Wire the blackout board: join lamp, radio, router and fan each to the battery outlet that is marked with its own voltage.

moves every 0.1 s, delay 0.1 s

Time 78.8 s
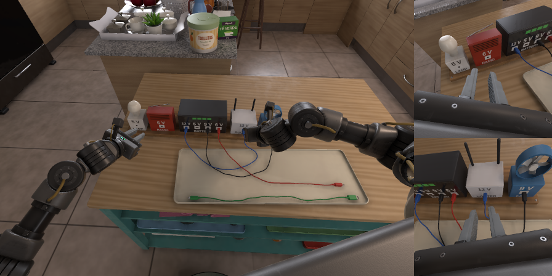C550 R544642384488571570598500518022e618590323 L442639380524551583583534455022e395622265

L545505509486508499500
L541504510484506498500e532483541
L537503510483504497500
L531503509483502496500
L524502508485501495500
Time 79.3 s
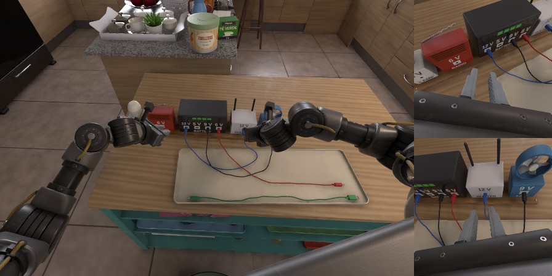C550 R544642384488571570598500518022e618590323 L464642386534570563578517440022e410614286

L518501507487500495500
L511500505490499496500
L507499503494499498500
L503499501497500499500
hold
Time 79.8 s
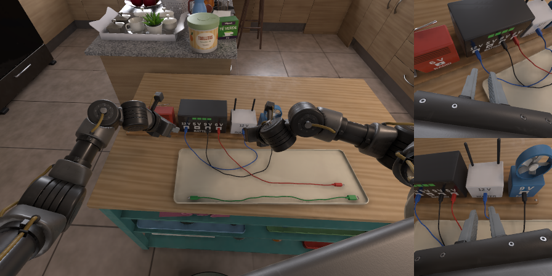C550 R544642384488571570598500518022e618590323 L472642388539578550579500438022e420604298

L499500500
hold
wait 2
B500500498
B500500491
B500500481
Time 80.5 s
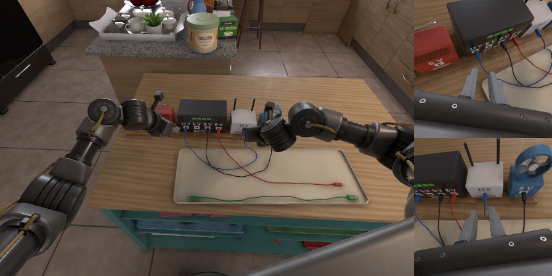C550 R544642384488571570598500518022e618590323 L472642389539578549579500438022e420603298

B500500470
R502500500 L502500500 B500500461
B500500452
R502500499 L502500500 B500500444
B500500437
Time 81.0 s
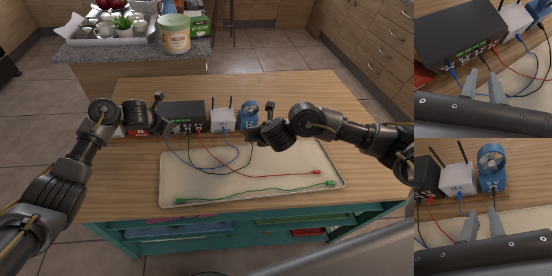C550 R545642384488571570598500518022e616590325 L472642389539578549579500438022e419603297

L501499500 B500500432
B500500427
B500500422
B500500420
R501500499 B500500419
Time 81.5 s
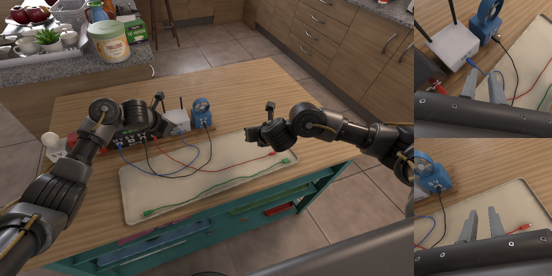C550 R545642384488571570598500518022e616590326 L472642389539578549579500438022e418603296

B500500418
B500500421
B500500422
B500500428
R499499500 B500500432
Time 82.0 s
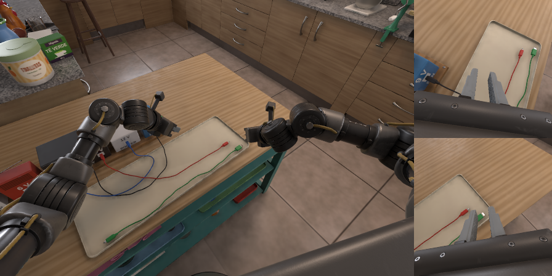C550 R545642384487571570598500518022e616590325 L472642389539578549579500438022e418603296

B500500438
B500500446
B500500454
R499500500 B500500464
R498500500 L498500499 B500500473
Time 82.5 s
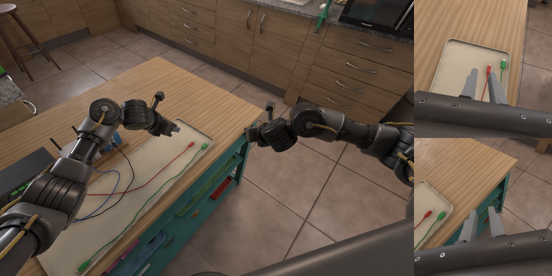C550 R545642384487571570598500518022e617590324 L472642389539578549579500438022e419603298

B500500483
R498499500 L497500500
L498500500
hold
hold
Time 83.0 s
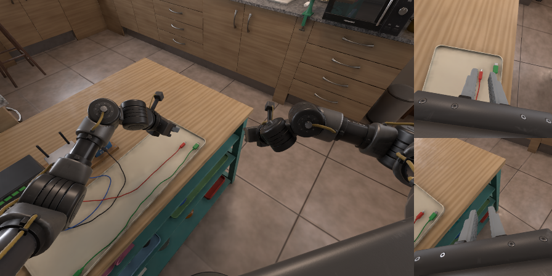C550 R544642384487571570598500518022e618590323 L472642389539578549579500438022e420603299

R500500500
hold
hold
L500504500
L500509500
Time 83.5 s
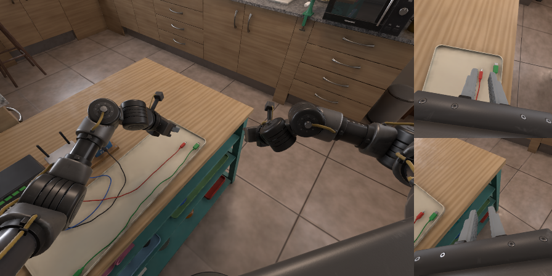C550 R544642384487571570598500518022e618590323 L472642389539578549579500438022e420603299

L501516499
L501523499
L502530499
L501531500
L501529499
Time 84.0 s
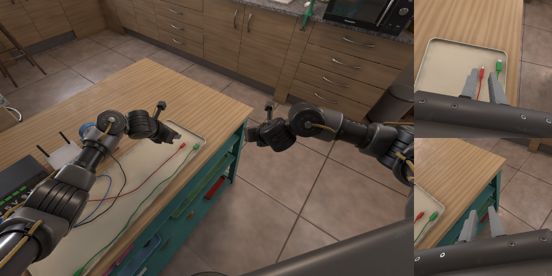C550 R544642384487571570598500518022e618590323 L472654389539578549578499438022e421606297

L501523499
L501515500
L501508500
hold
L500501500
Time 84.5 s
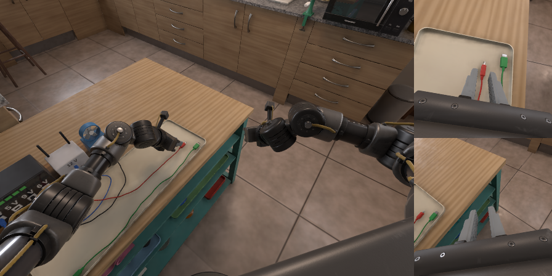C550 R544642384487571570598500518022e618590323 L473663388539578549578500438022e423608295

hold
hold
L502502501
L504506503501499500500
L506511505
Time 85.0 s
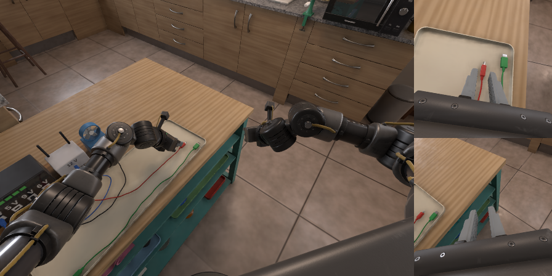C550 R544642384488571570598500518022e618590323 L473664389539578549579500438022e423608295

L508514506500499500500
L507514506
L504513504
L501510502
L500506500
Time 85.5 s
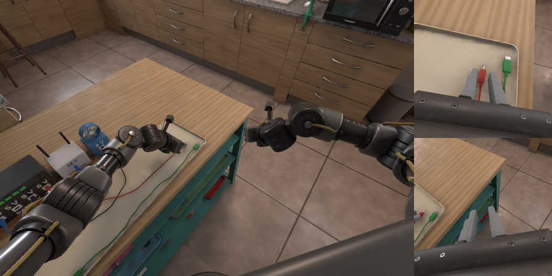C550 R544642384488571570598500518022e618590323 L476671392539578550579500439022e429607298

hold
hold
L500500500500500500478
hold
hold
hold
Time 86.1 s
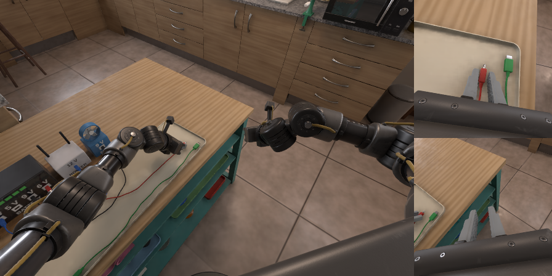C550 R544642384487571570598500518022e618590323 L476672392539578550579500439012e430606298

hold
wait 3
L500497500
L499494499
L496489496500498500500e493508493
L493485493500497500500e488513488
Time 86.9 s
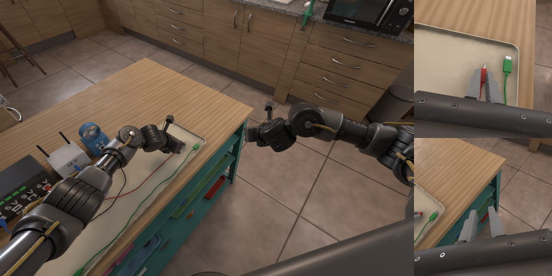C550 R544642384487571570598500518022e618590323 L476670391538578550580500440011e429606298

L486483487500495500500
L480483480500493500500
L473485473500491500500
L468488469500489500500
L465492467500488500500
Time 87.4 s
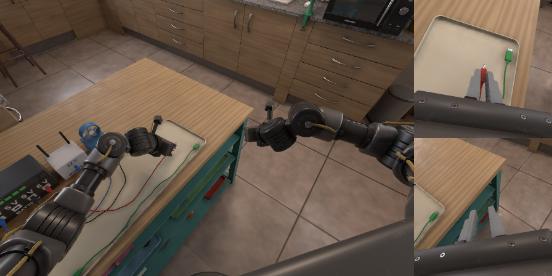C550 R544641384487571570598500518022e618590323 L466662381531578555587500450011e418616287

L465494466500488500500e479520464
L464495465500488500500e481518463
L463496465499487500500e481515464
L462497465499487500500e481512465
L461497465500487500500e482511465
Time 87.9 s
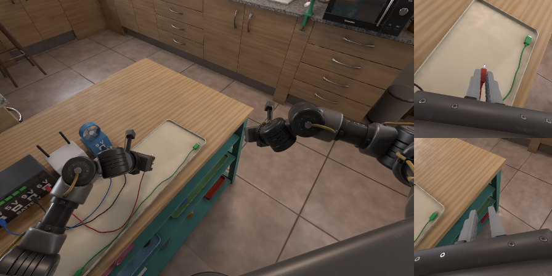C550 R544642384487571570598500518022e618590323 L447658363518578561596500471011e406626268

L462498465500488500500e483509465
L462499465499488500500
L462499466499488500500
L462499466500487500500
L462499466500487500500e485501466
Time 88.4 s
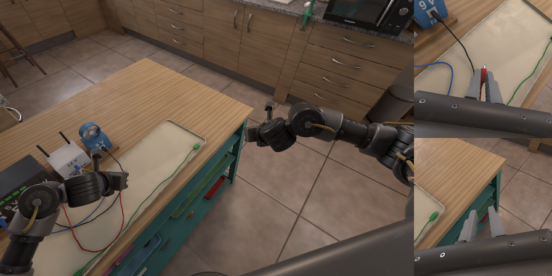C550 R544642384487571570598500518022e618590323 L426657344504577563600500494011e396630250

L462499467500487500500e486499467
L461500467499488500500e484497467
L460501467499488500500e483495467
L460501466500487500500
L461500467500487500500
